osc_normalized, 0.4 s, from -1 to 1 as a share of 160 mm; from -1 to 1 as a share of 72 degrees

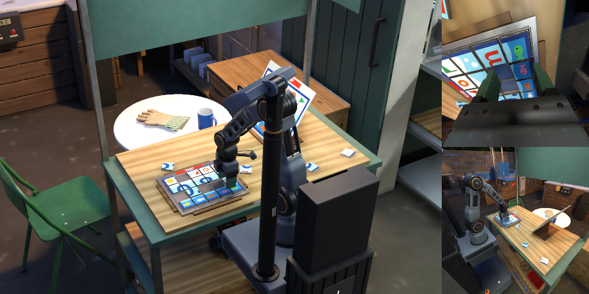R 378 64 81, -1 0 -100, -100 9 1, 62. Base. Camera -1122 898 1419, 72 -39 -57, -48 -88 -1

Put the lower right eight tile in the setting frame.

[0.282, -0.457, 0.024, 0.004, -0.001, -0.224, -0.32, 0.000, 0.000, 0.000]
